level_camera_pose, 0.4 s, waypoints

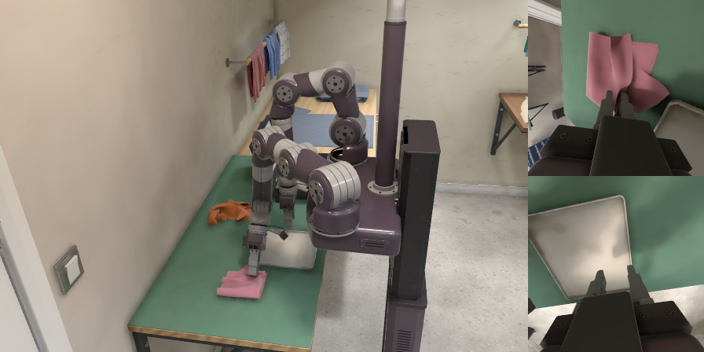R 40 953 1444, 1 100 1, 21 -1 98, 41. L -94 1009 1228, -17 79 -59, 14 62 78, 14. Base. Camera 1040, -3 47 88, 100 6 0
R510738611501600501521499598041 L477752557483579441514562578014 B500500500

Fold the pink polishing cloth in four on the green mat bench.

R510738611501600501521499598040 L477747560482578440513562577014
